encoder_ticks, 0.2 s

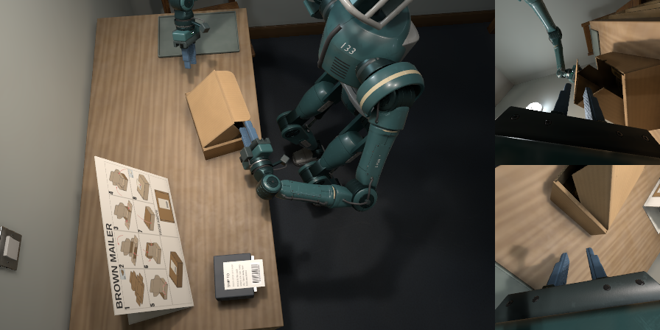R joints 84 54 -80 85 107 -73 67, 542 -229 969, 12 48 -87, 59 66 45, 34. L joints 27 37 -20 96 128 -71 -9, 452 113 1016, -2 -100 0, 49 -1 -87, 25. Torso joints 373. Base. Camera 647 688 2083, -13 -39 -91, -94 33 0
3000,2657,1132,3017,3269,1218,2814,34,2358,2473,1817,3145,3501,1239,1940,25,373,0,0,2048

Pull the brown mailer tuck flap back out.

3006,2699,1123,3103,3239,1246,2992,43,2366,2449,1796,3155,3479,1265,1955,17,373,0,0,2048
